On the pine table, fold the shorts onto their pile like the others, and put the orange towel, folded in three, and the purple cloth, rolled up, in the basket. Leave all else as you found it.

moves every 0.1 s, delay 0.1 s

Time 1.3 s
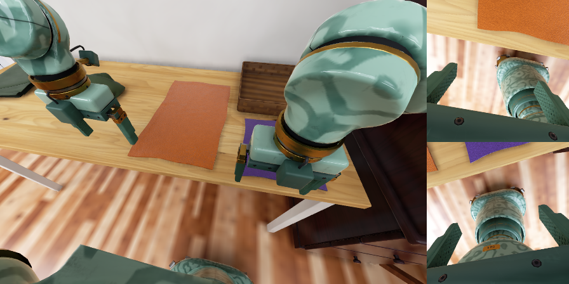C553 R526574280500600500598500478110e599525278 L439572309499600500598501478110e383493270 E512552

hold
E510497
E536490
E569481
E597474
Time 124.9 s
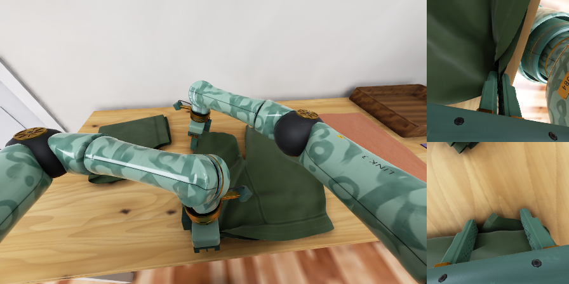C546 R482616359482598503515500599062e543554306 L495611273502598480509480402004e424555295 E494546

hold
R500500500500500500490
R500500500500500500490
R500500499500500500490
R500500499
hold
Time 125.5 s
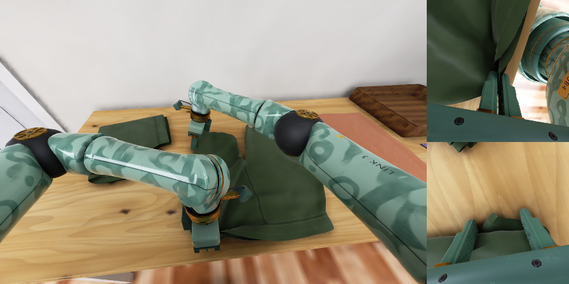C546 R482616359482598503514500599062e543554306 L495611273502598480509480402004e424555295 E494546

R500500499500500500490
R500500499500500500490
hold
hold
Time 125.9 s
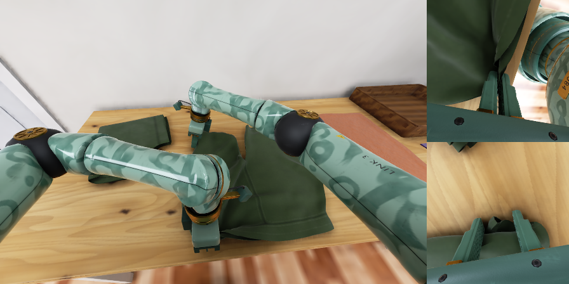C546 R482616359482598503514500599042e543554306 L495611273502598480509480402004e424555295 E494546

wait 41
R500500500500500500490
R500500500500500500490
R500500499500500500490
hold
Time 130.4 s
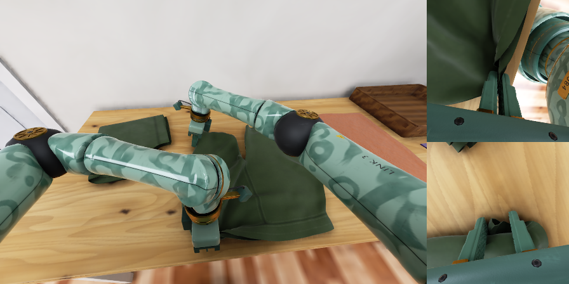C546 R482616360482598503514500599032e543554306 L495611273502598480509480402004e424555295 E494546

hold
R500500500500500500497
hold
hold
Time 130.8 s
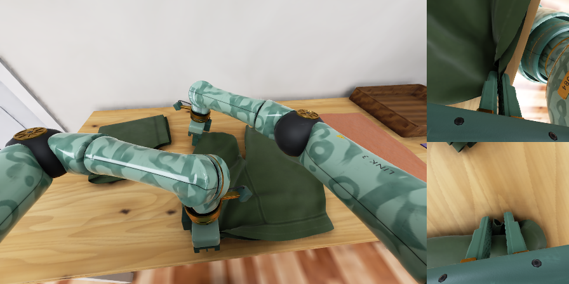C546 R482616360482598503514500599019e543554306 L495611273502598480509480402004e424555295 E494546

R500500499500500500490
R500500499500500500490
R500500499500500500495
R500500500500500500495
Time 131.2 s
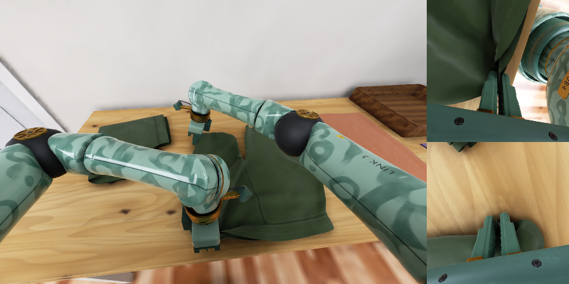C546 R482616359482598503514500599004e543554306 L495611273502598480509480402004e424555295 E494546

hold
hold
R495498501502500503500
R490496503505501505490
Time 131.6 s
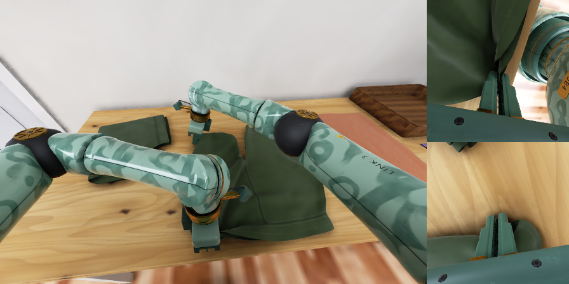C546 R482615360482598503514499599004e543554306 L495611273502598480509480402004e424555295 E494546

R487495504507501506500
R487494504507500506500
R488494504507500506500
R488494504507501506500
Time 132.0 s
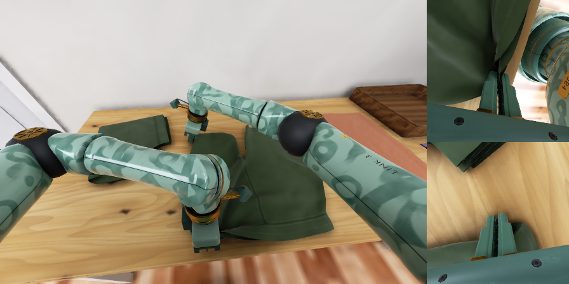C546 R477614361474596512515492598004e545555307 L495611273502598480509480402004e424555295 E494546

R487495505507501505500
R487495506507501504500
R487495506507501504500
R487494506507501504500
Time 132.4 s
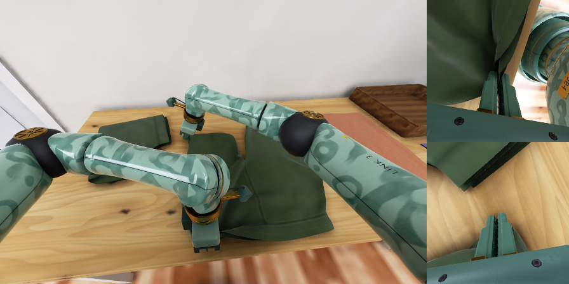C546 R472612364468592522517483597004e546555307 L495611273502598480509480402004e424555295 E494546

R487494506507501504500
R488495506507500503500
R492497503505500502500
R497498501
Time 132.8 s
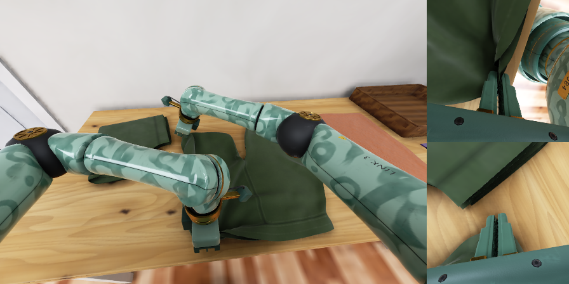C546 R467610367464588531519475595004e545555306 L495611273502598480509480402004e424555295 E494546

hold
hold
R501488501
R501476502
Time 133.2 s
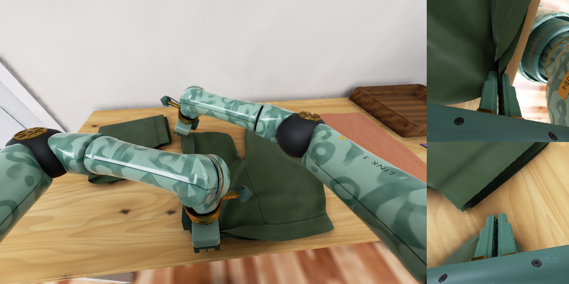C546 R466609367464588532519474595004e545555306 L495611273502598480509480402004e424555295 E494546

R500470502
R499471502e499482502
R499471502e498481502
R500471502
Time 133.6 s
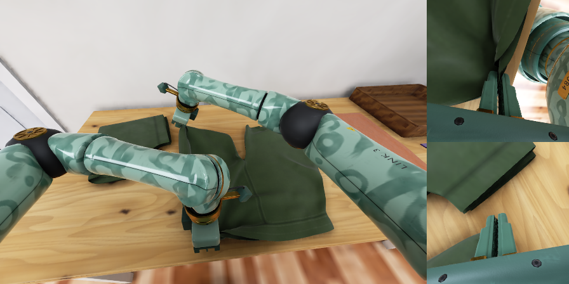C546 R466598368464588532519474595004e545550307 L495611273502598480509480402004e424555295 E494546

R500471502
R500473503
R500483502
hold
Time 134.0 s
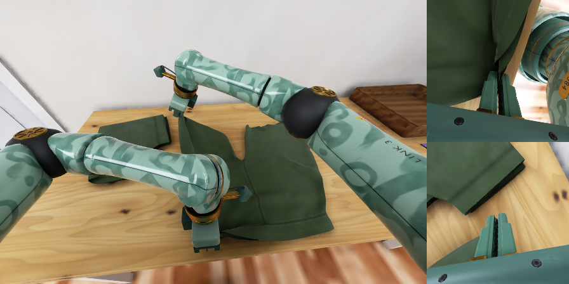C546 R466586369464588531519474595004e544543307 L495611273502598480509480402004e424555295 E494546

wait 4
R500499500
hold
hold
hold
R506491502502500500500 L502493501500507499500
R511483505503500499500 L504486503501514498500
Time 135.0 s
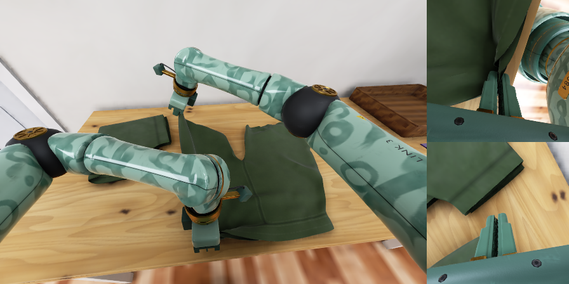C546 R466586369464588532519474595004e544542307 L495611273502598480508480402004e424555295 E494546

R515479507503501499500 L505482504502517497500
R514479507503501499500 L505483504502517497500
R514480507503501499500 L504483504501517497500
R514480506503500499500 L504483505501517497500
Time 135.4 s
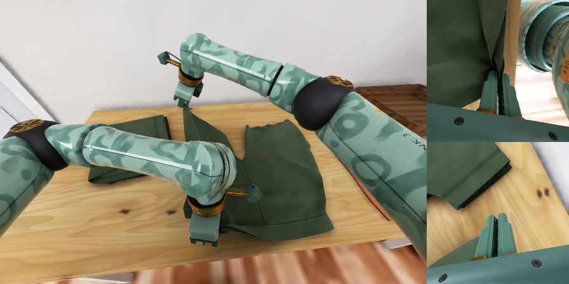C546 R472578372465587536520470593004e548539308 L497604275501598483483483403004e426552296 E494546

R514480506503500499500 L504483504501517497500
R513480506504501499500 L505483504502517497500e506496502
R514479506504501499500 L505483504502517497500e506496501
R515481507503501499500 L505484504502516498500e506495501
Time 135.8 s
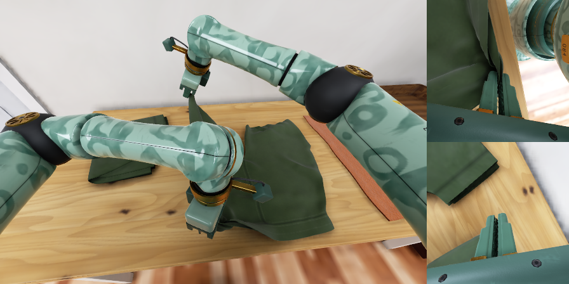C546 R478569375467586540521465592004e552535308 L499597277502599484459486410004e428548297 E494546

R515484505502500498500 L507486503502516498500
R516489504502501498500 L508490501501516498500
R516491504502501498500 L509492502501516498500
R516492504502501498500 L510492502501516498500
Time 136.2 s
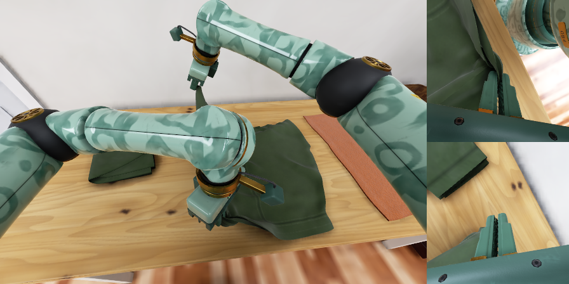C546 R485564377469585542521463590004e556532308 L502592279501599486439489422004e431547298 E494546

R516491504502500498500 L510492501501516498500
R516491503502500498500 L510492501502516498500
R517491504501501498500 L510492502502516498500
R517492504501501498500 L510491502501515498500
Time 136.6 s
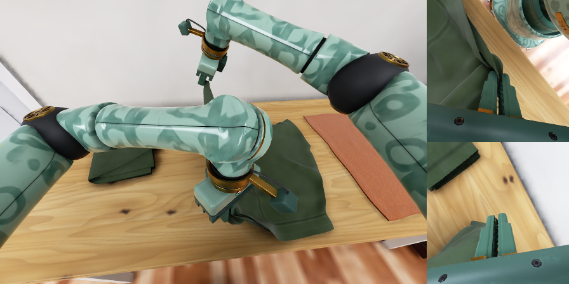C546 R492561379472585544520460589004e560530308 L506589280500599488422493438004e436546298 E494546

R517492504502501498500e509492499 L510491501501516498500e511503501
R516491503502500498500 L510492501501516498500e511504500
R516490503502500498500 L510492501501516498500e511503500
R516492503501501498500 L509492502501514498500
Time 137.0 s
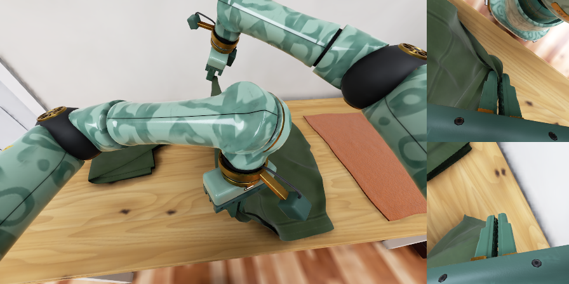C546 R499557380475585546520458589004e565528308 L510585281500599489410496457004e441547298 E494546

R509495502501501498500 L505495500501509499500
L502498499
hold
hold
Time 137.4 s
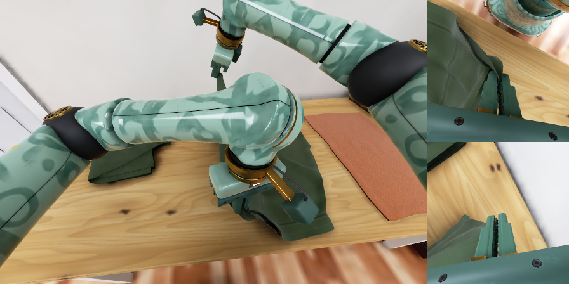C546 R502556381477585547520457588004e567526307 L512583282501600490406497467004e444546298 E494546

R501499500
hold
hold
hold
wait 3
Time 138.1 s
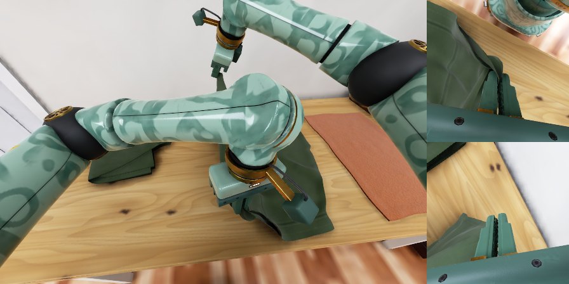C546 R502556381477585547520457588004e567526307 L512583282501600490406497467004e444546298 E494546

hold
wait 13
B500498500
B500490500
B500477500
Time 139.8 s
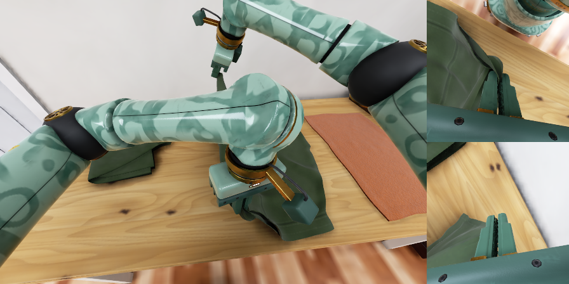C546 R502556381477585547520457588004e567526307 L513583282501600490406497467004e444546298 E494546

B500464500
B500454499
B500448499
B500445500
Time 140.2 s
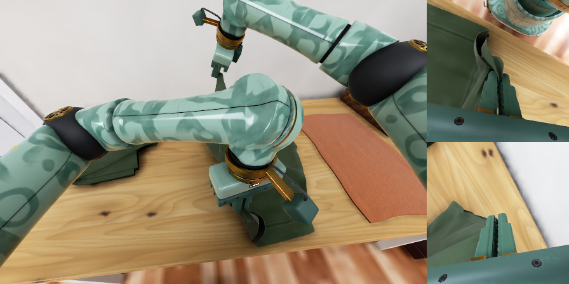C546 R502556381477585547520457588004e564526307 L512583282501600490406497467004e441546298 E494546

B500445500
B500449499
B500457499
B500468500
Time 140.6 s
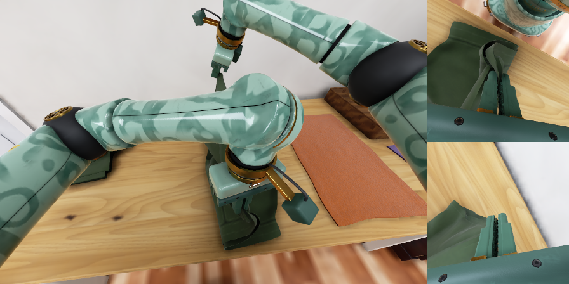C546 R502556381477585547520457588004e564526307 L512583282500600490406497467004e441546298 E494546

B500481500
hold
L498499499
hold
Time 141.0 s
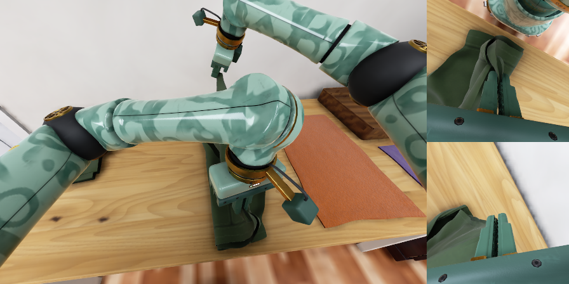C546 R502556381477585547520457588004e566526307 L512583282500600490406497467004e443546298 E494546

hold
hold
R500499499
hold
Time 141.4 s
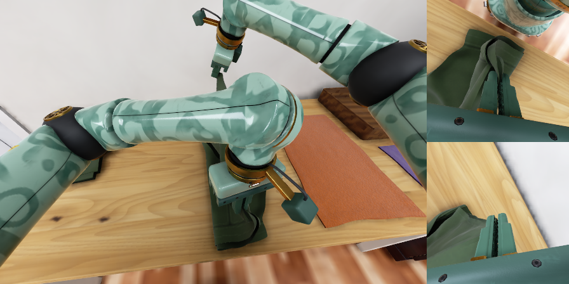C546 R502556381477585547520457588004e566526307 L512583282501600490406497467004e443546298 E494546

hold
R506504501500500499500 L503502500500507499500
R511508502499500499500 L505505500501514499500
R513511502499500499500 L506507500501517499500
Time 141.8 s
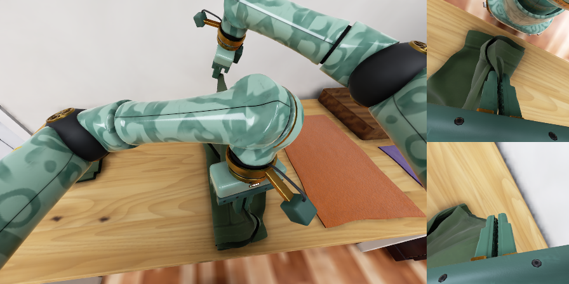C546 R504557382478586547520457588004e567527307 L513584282501600490404498473004e444547298 E494546

R513510501499500499500 L506507500501517499500
R513510501499500498500 L506507500501517498500
R512510502 L506506500501517498500
R512510502499500498500 L506507500501517499500
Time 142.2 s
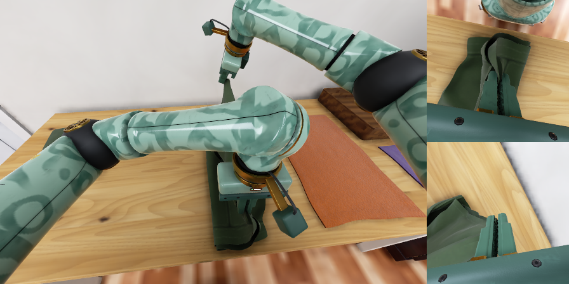C546 R509562382479587545519459589004e571529307 L515587282500600492400500498004e447552297 E494546

R513510502 L506507500501517499500e507507498
R513510502499500499500 L507507500501517499500e506507498
R513510502499500499500 L507506500501517498500e505506498
R513510502499500498500 L506507500501517498500e504505498
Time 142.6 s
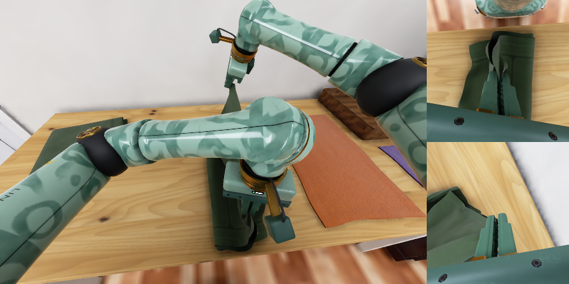C546 R514566383481588543518460590004e573532307 L518590283500600493403501523004e450556296 E494546

R513510502 L505507500501517499500
R513510502499500498500 L506506500501517499500
R513510502 L507506500501517498500
R513510502499500498500 L506507500501517498500e505506498
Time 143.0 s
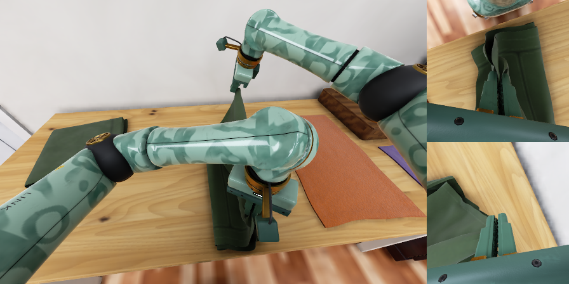C546 R520571384483589542517461590004e576534307 L521594283500600494411503546004e452559295 E494546

R513511502 L506507500501517499500
R514518502499500499500 L505508500501517499500
R515525503 L505510500501517499500e505511496
R515528503499500499500 L505511500502517499500e504508497
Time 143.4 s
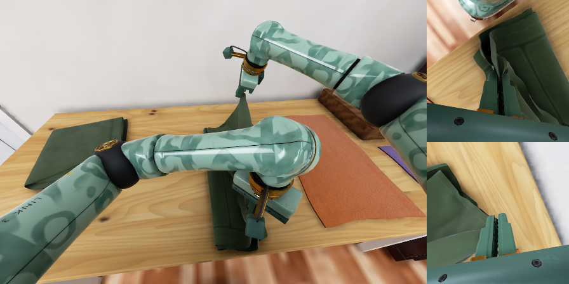C546 R526578385484590540517462591004e579537307 L523597284500600495426504567004e454562294 E494546

R515529503499500499500 L505511500502518500500e504508496
R515528503 L504511499502518500500e504508496
R516528503499500500500 L504511500501518499500e503508497
R516529503 L504511500502517499500
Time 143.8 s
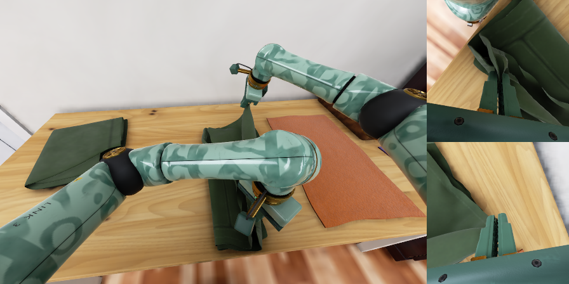C546 R532591387485591539517464592004e582543306 L525602284500600497445502584004e456566292 E494546

R515529504499500499500 L504511500502517500500
R516528504 L505511500502518500500e504511494
R514526503499500499500 L505510500501517500500e503507496
R509516501 L503506500501510499500e501503499
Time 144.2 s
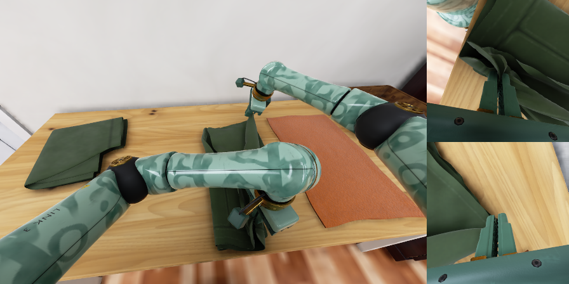C546 R539603388486592537516465592004e583550305 L527607284499600500469500595004e458570290 E494546

R503505500 Le499501500
L499500499500501500500
hold
hold
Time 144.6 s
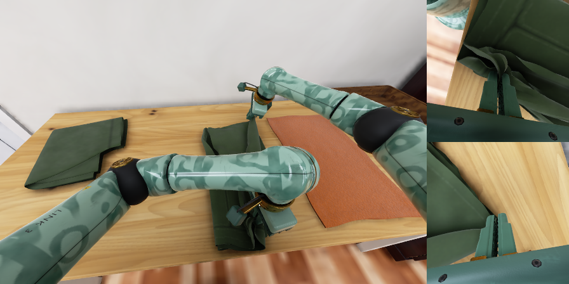C546 R541606388486592536516466593004e584552305 L527608284500600500475500597004e458571290 E494546

L500499500
hold
hold
R488486498501500501500 L492492498500494500500
R477472496502500502500 L485485498500488500500
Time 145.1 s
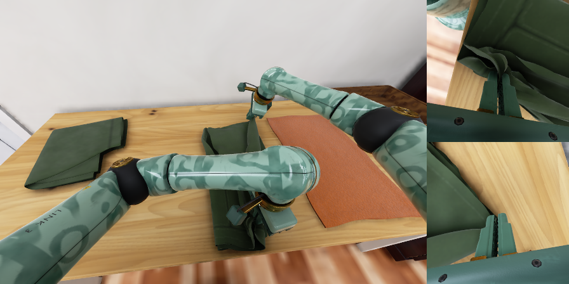C546 R540606388486592536516466593004e583552305 L527608284500600500475500597004e458571290 E494546

R471464495502500502500 L481481497500485500500
R471465495502499502500e491481504 L482481497500485500500
R471467495502499502500 L483481497499485501500
R471467495502500502500 L482481497499485501500
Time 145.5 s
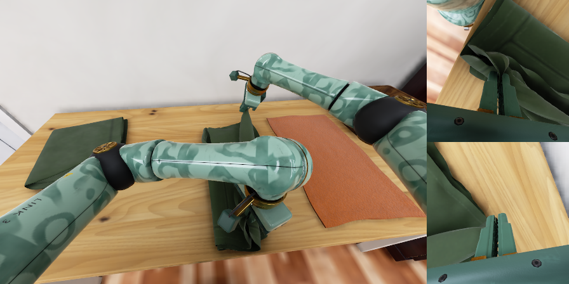C546 R530593387484591539517464592004e581546306 L521601284501600501456500590004e451563294 E494546

R471466494502500502500 L482481498499485501500
R471466494502499502500 L482481498500485500500
R472466495502499503500 L482482497500485500500
R472468495502500503500 L482483497499485500500
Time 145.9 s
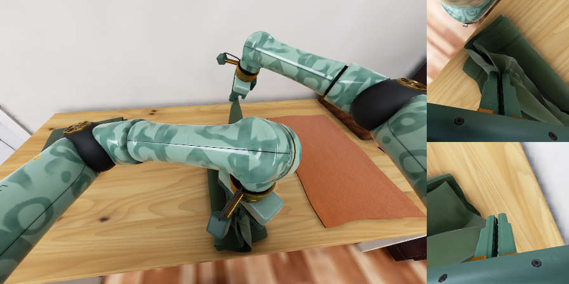C546 R518580385481589541518462591004e575539307 L513593283500600500437500578004e445552297 E494546

R469476495503500503500 L480487497499485501500e481485502
R466485495504499503500 L477493497499485501500
R465491496504499503500 L475497496498484501500
R466491496503499503500 L475497496498484501500
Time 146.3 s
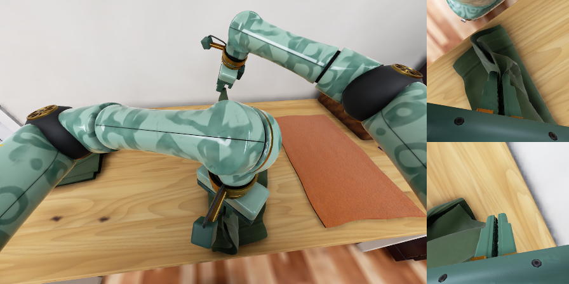C546 R505569383477586545519459589004e568534308 L505588282500600500422500562004e436545298 E494546

R466491495503500504500 L475497495499484501500
R466491495504500504500e482494499 L476496495499484501500
R466491495504500503500 L476497496498485500500
R466491495504499503500 L475497496498485500500
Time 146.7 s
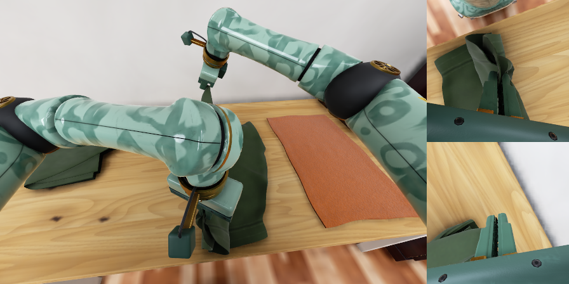C546 R490566382472583549521456587004e560533309 L494587280500600498409501542004e425541297 E494546

R465492495504499504500 L475497496499484501500
R466491496504500504500 L476496496499484501500
R466491496504500504500 L476496496498484501500
R469492496503500503500 L477497496498485501500
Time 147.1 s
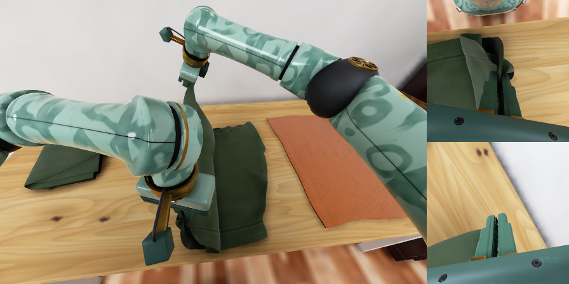C546 R475563380468579552523453585004e550532308 L484585279500600497402501520004e414537294 E494546

R480494497502500502500 L486498497499491501500
L495499498500497500500
hold
hold
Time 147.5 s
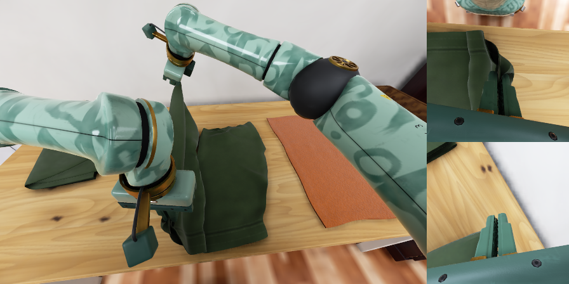C546 R467561379466577555524451584004e543531307 L478585278500600495400501507004e407535291 E494546

hold
hold
hold
hold
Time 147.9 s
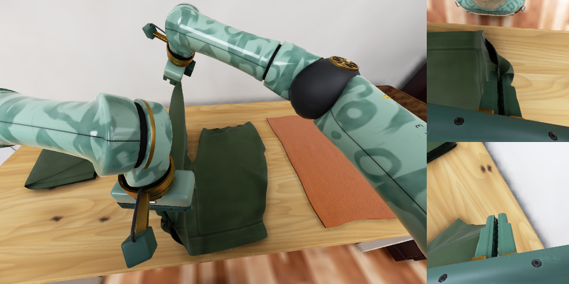C546 R467561379466576555524451584004e543531307 L478585278501600495400501507004e407536291 E494546

hold
hold
hold
R502500500 L502500499
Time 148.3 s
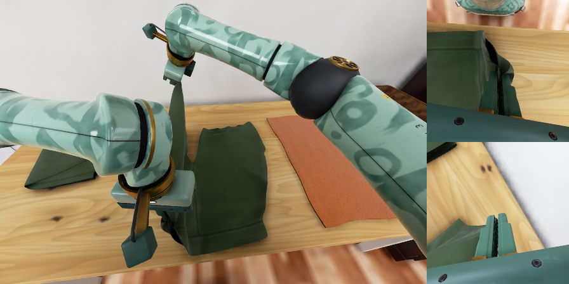C546 R467561379466576555524451584004e543531307 L478585278501600495400501507004e407536291 E494546

R511501501500500498500 L509501500500505500500e511506505
R521502502498500497500 L517502501500510500500
R528503503497500497500 L522503502501513500500
R529503502497500497500 L523503501501514499500
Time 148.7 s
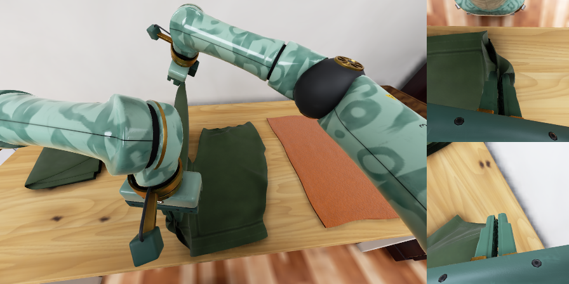C546 R471562380468578554523451584004e546531307 L481585279500600495401501514004e411537293 E494546

R528503502497500496500 L522503501501514499500
R526504502497500496500 L521503501501514499500
R527512503497501496500 L520507501501514499500
R527520503497501497500e516505503 L518510501501515499500
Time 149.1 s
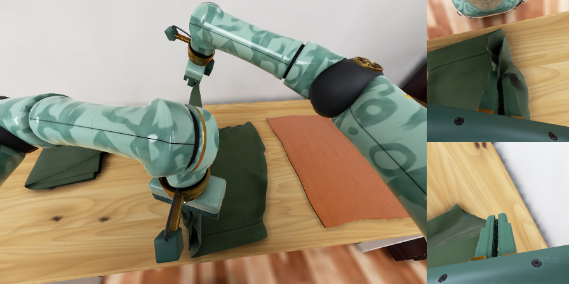C546 R483563381471582550521454587004e554532308 L490587280500600497406501534004e421540296 E494546

R526524504497500497500 L517512501501515499500
R526524504497500497500 L517512501501515499500
R526524503497500497500 L516512501501515500500
R525524502497501497500 L516512501501515500500e518520500
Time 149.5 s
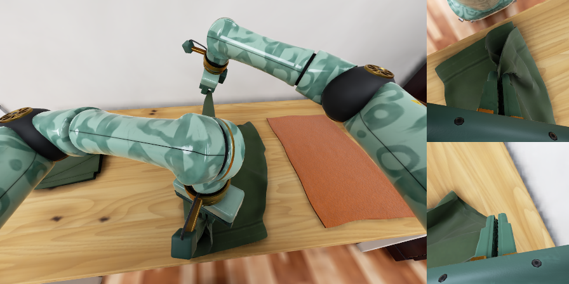C546 R494573383475585546519458589004e561536309 L498592280500600498415501553004e429547297 E494546

R525523503498501497500 L517512501502514499500
R526524503498500496500 L517512500502515499500
R526524503497500496500 L517512501501515500500
R526524503497500497500 L516512501501514500500
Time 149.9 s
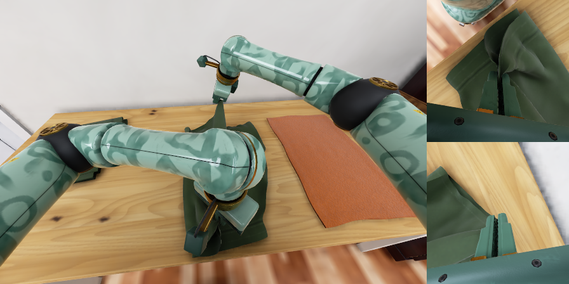C546 R505583384480588543518460590004e567541309 L505598281500600499429500570004e436555297 E494546

R526521503498500498500 L517510501501513499500
R527518503 L517507501500512499500
R527516503499501499500 L518506501500511500500
R527517503 L518506501500511500500
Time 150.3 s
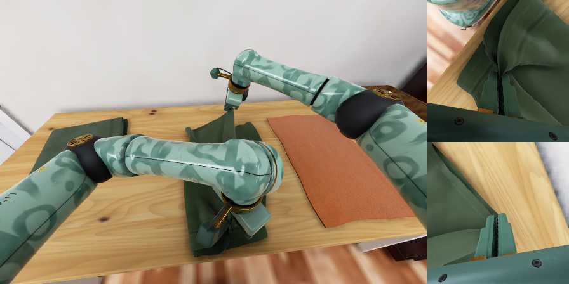C546 R516593385482590540517463591004e573545308 L512602282500600500444500583004e443561296 E494546

R528516503499500498500 L517507501501511500500e517514494
R528516503 L517507501501511499500
R527516503499500499500 L517507501500510499500
R527517503499500499500 L518506502500510500500
